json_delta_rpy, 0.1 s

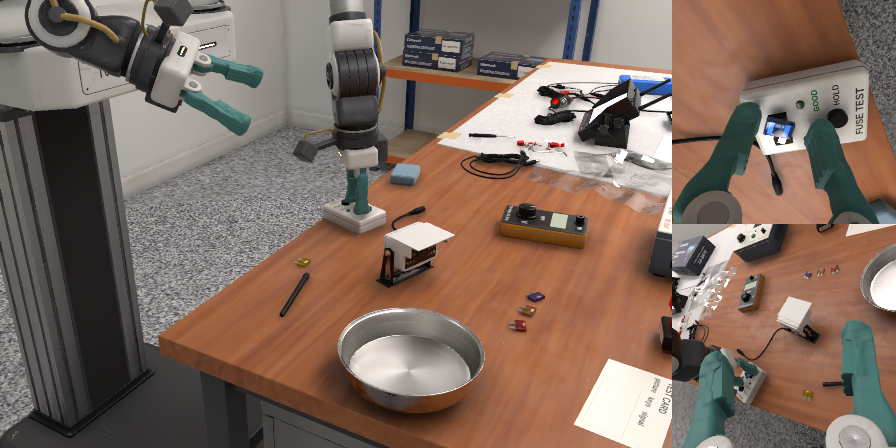R 431 -170 263, 74 52 -42, 40 -85 -35, 72. L 432 96 46, 3 4 -100, -70 71 1, 31. Camera 867 -736 449, -45 79 -43, 87 50 0

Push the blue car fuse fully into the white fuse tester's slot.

{"left": {"position": {"x": -0.8, "y": -0.6, "z": 0.3}, "rotation": {"roll": 4.7, "pitch": -4.8, "yaw": -0.2}}}
